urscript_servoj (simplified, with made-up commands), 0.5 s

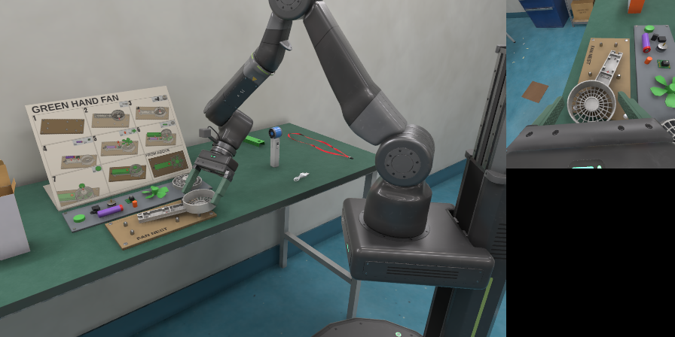R joints 20 47 89 61 54 62, 557 -43 850, 35 63 -70, 84 -53 -5, 102. Torso joints 429. Base. Camera 312 840 1335, 11 -91 -41, -99 -12 0
servoj([0.3404, 0.8188, 1.5527, 1.0614, 0.9446, 1.0795])
rq_move(19)
set_torso([0.429])
set_base([0.000, 0.000, 0.0000])

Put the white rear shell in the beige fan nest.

servoj([0.3398, 0.8187, 1.5528, 1.0612, 0.9449, 1.0803])
rq_move(63)
set_base([0.000, 0.000, -0.0001])
